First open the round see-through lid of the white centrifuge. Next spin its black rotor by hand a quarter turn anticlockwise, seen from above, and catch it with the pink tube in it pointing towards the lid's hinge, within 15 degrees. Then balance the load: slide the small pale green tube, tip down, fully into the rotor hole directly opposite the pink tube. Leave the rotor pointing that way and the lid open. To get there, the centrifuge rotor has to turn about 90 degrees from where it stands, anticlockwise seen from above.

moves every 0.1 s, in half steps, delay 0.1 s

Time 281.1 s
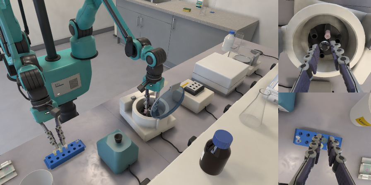C537 R424654372523594474425500434014e372522442 L516652426500600500414500550026e455536492

hold
L498496501499498498500
L498496501499488498500
L498496501499472498500
L498496501500444500500
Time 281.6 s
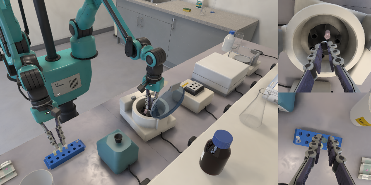C537 R424654372523594474425500434014e372522442 L515652426501600501412500548014e455536492

L500496500500414500500
L500496500500388500500
L500496500500372500500
L500496500499362498500
L500496500499360498500
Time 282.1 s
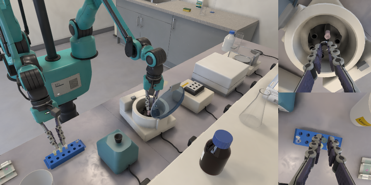C537 R424654372523594474425500434014e372522442 L515652426500600501401500485014e455536492

L501496502499370498500
L501496502499386498500
L501496502499414498500
L501496502499440498512
L501496502500464500500
